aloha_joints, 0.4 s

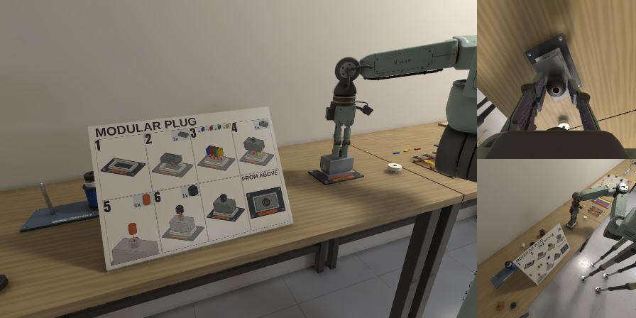R joints 70 113 -84 123 -68 83 167, 616 -35 93, 0 0 -100, 91 -42 0, 41. Torso joints 611. Base. Camera -14 495 390, 88 -26 -38, -30 -95 -5
[1.225, 1.970, -1.466, 2.143, -1.179, 1.440, 2.919, 0.34, 0.611, 0.000, 0.000, 0.000]

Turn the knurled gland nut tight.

[1.211, 1.868, -1.407, 2.140, -1.233, 1.544, 2.227, 0.34, 0.610, 0.000, 0.000, 0.000]
